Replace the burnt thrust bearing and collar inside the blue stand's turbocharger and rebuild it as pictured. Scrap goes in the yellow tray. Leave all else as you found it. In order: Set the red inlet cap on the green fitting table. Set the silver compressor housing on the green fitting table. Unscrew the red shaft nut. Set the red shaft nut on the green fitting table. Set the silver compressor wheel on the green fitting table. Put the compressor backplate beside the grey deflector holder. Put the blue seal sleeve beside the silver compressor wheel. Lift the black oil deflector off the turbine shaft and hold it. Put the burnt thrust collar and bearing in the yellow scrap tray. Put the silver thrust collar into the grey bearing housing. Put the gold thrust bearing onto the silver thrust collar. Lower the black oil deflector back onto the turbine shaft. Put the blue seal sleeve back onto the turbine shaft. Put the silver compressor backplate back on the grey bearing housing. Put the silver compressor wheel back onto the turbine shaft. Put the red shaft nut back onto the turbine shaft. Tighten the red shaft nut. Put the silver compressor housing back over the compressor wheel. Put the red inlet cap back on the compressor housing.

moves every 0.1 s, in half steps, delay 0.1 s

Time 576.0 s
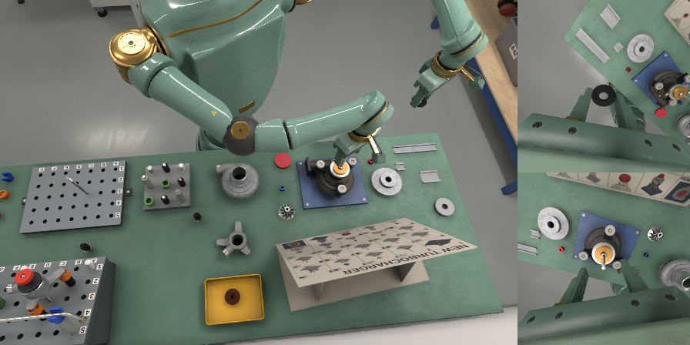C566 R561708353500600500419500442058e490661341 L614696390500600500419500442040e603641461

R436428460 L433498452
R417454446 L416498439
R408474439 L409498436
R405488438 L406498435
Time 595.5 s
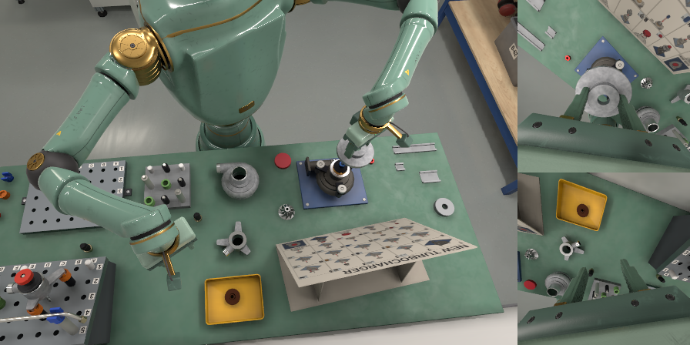C566 R453697282500600500419500442058e392660318 L563700352500600500418500442051e592635418

L492524501
hold
hold
hold
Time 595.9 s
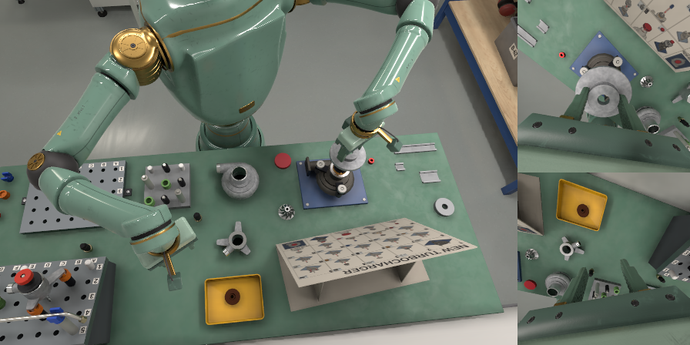C566 R453697282500600500419500442058e392660318 L561704352500600500418500442051e591637417

L499502503
L500508504
L502514504
L501516502
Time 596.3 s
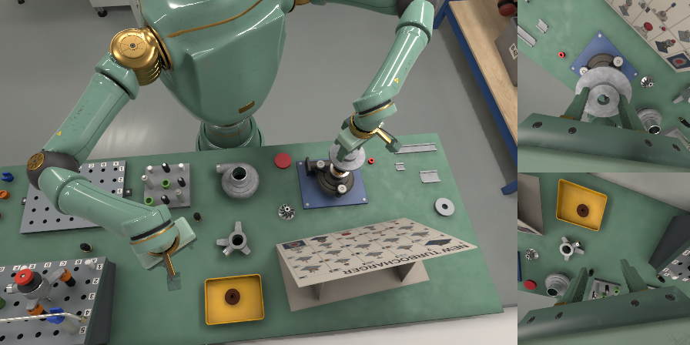C566 R453697282500600500419500442058e392660318 L561706352500600500418500442051e591638417

L500528500
L498542501
L498552501
L498556501
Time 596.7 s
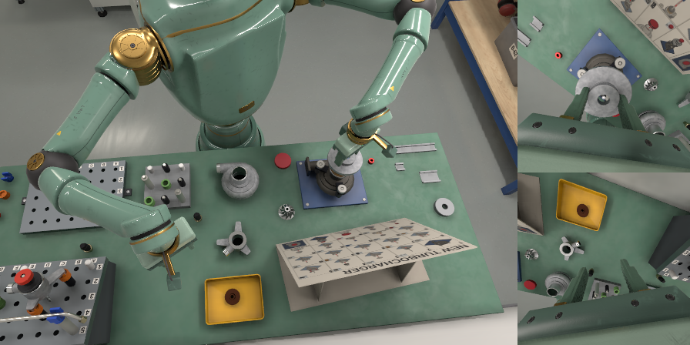C566 R453697282500600500419500442058e392660318 L561713352500600500418500442051e592642416

L499548503
L499536503
L499526503
L501518502
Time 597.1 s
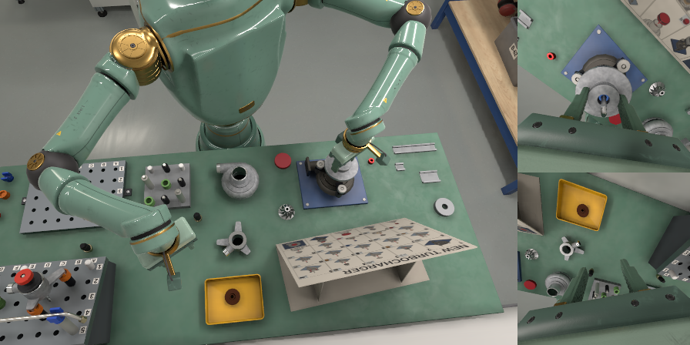C566 R453697282500600500419500442058e392660318 L561723352500600500418500442051e592648415

L501510502
hold
hold
L499506503
L499514503
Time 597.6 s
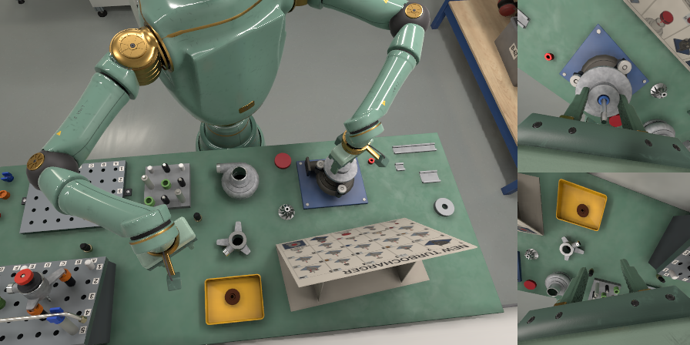C566 R453697282500600500419500442058e392660318 L561725352500600500418500442051e592650415

L499520503
L499524503
hold
L499522503
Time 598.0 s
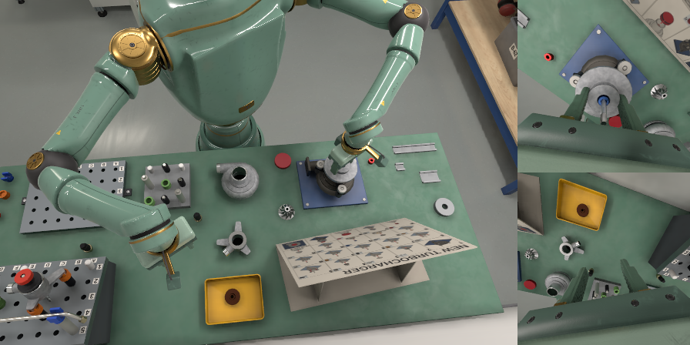C566 R453696283500600500419500442058e392660318 L561726352500600499419500442051e591650414

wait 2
L499510503
L499502503
L499496503
L499494503
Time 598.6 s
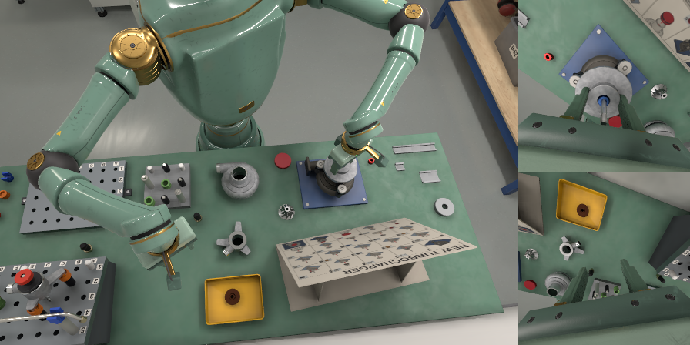C566 R453697282500600500419500442058e392660318 L561726352500600499419500442051e592650415

L499492503
hold
hold
L499494503501502502516
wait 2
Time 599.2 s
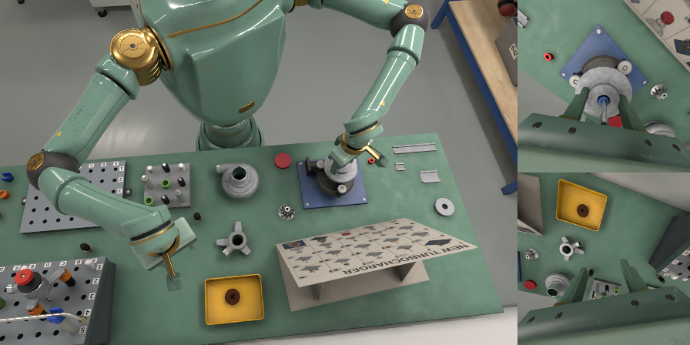C566 R453696282500600500419500442058e392660318 L561726352500600500419500442066e592650415

L500498500500500500500
L500500500
hold
hold
hold
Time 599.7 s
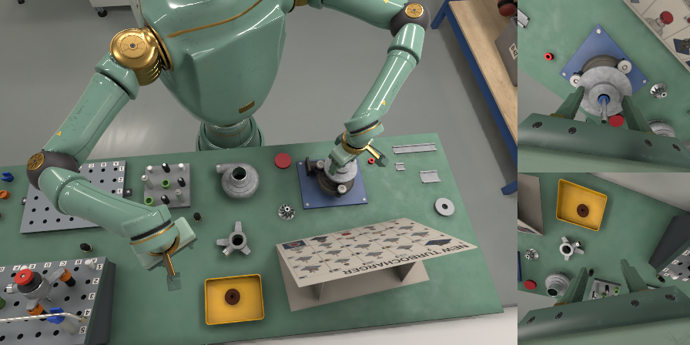C566 R453697282500600500419500442058e392660318 L561725352500600500419500442067e592650415

hold
L500472500
L500440500
L498410501
L496398500502500499461
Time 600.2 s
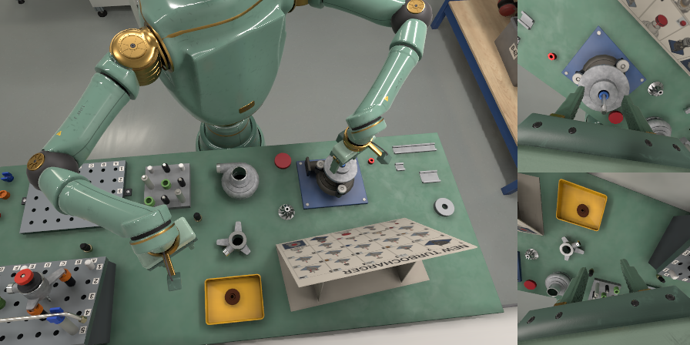C566 R453697282500600500419500442058e392660318 L561719352500600499419500442067e592646415

L477412486
L453442470
L428474452
L413498441
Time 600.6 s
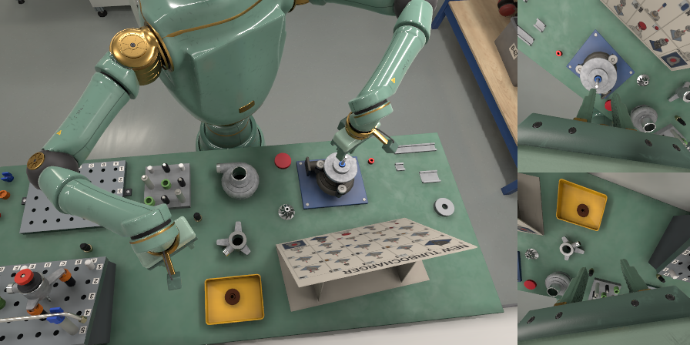C566 R453696283500600500419500442058e392660318 L556702349500600500418500442028e588635413

L406520439
L409536442498500501500
L418556447
L427574454
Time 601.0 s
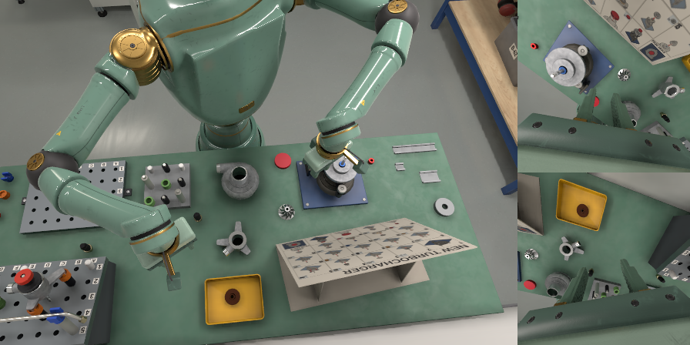C566 R453697282500600500419500442058e392660318 L537705336500600501419501442028e574637397

L442590464
L456602473
L471608482
L482608488
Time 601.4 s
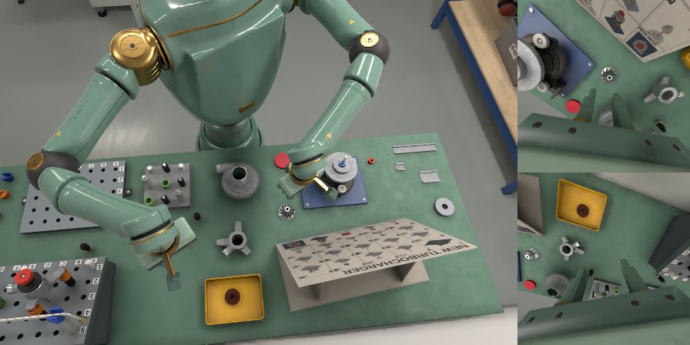C566 R453697282500600500419500442058e392660318 L524723328500600501419501442028e561650387

L491594495
L497570499
L498540501
L501514502
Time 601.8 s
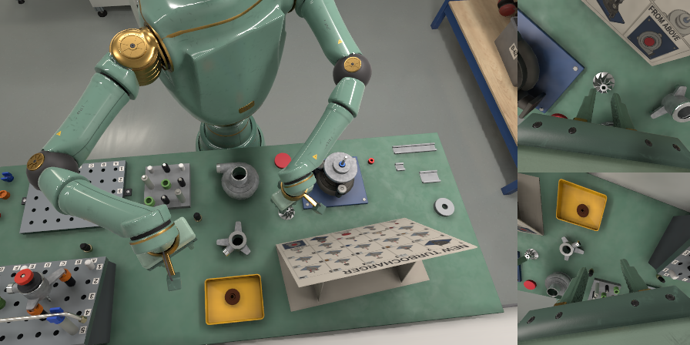C566 R453697282500600500419500442058e392660318 L522742326500600501419500442028e556663385

hold
hold
hold
hold
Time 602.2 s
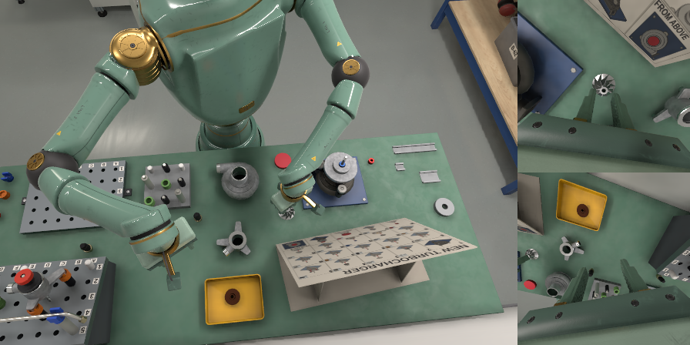C566 R453697282500600500419500442058e392660318 L522744326500600500419500442028e556664386

L500514500
L500530500
L500532500
L500524500
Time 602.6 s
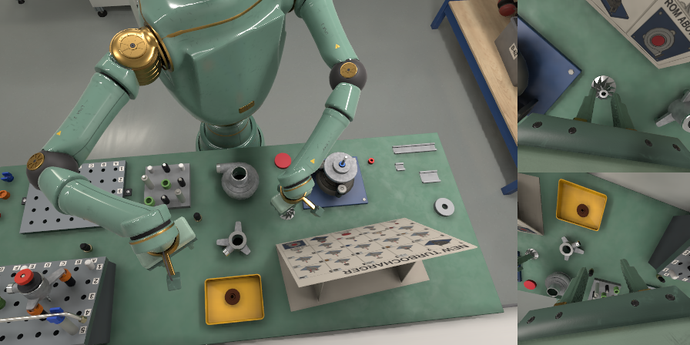C566 R453697282500600500419500442058e392660318 L522748326500600500419500442028e555667386

hold
hold
hold
L501500502500500500478
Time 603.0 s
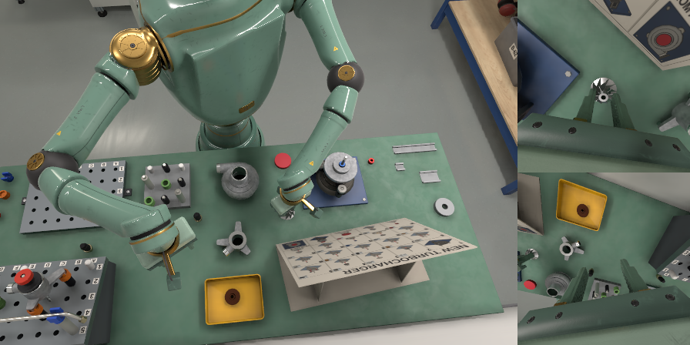C566 R453696282500600500419500442058e392660318 L522751326500600500418500442028e554669386

hold
hold
hold
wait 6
L501480502
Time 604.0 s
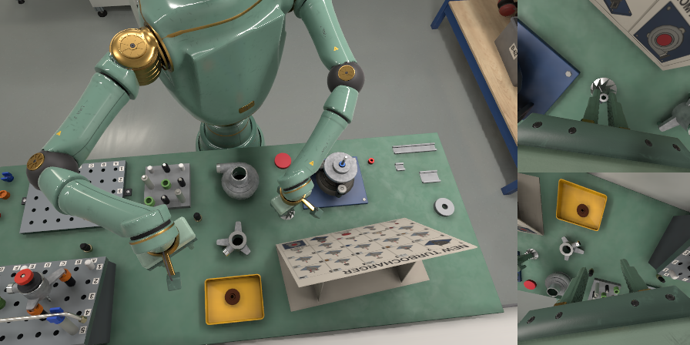C566 R453697282500600500419500442058e392660318 L522751326500600500418500442015e554669386

L501454502
L500422500e516444498
L501404502
L506394504
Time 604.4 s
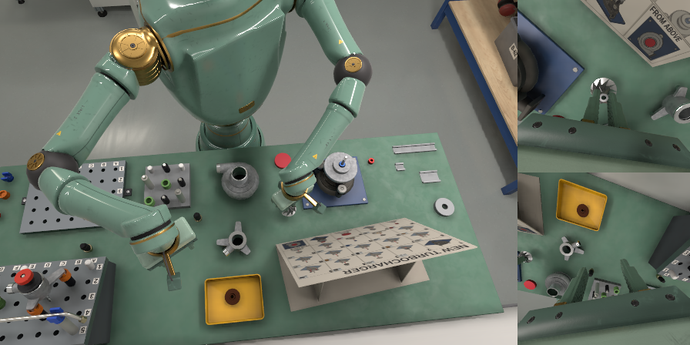C566 R453696282500600500419500442058e392660318 L522739326500600499418500442015e557663386

L513394510
L521396515
L531398522
L543406530
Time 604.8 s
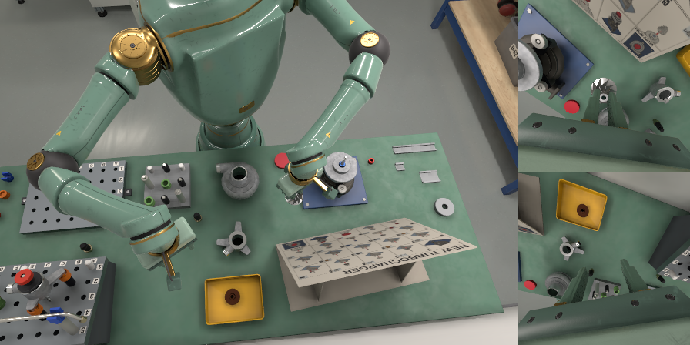C566 R453697282500600500419500442058e392660318 L525717329500600499418500442015e562648388

L555418538
L568432545
L578446552
L582464557
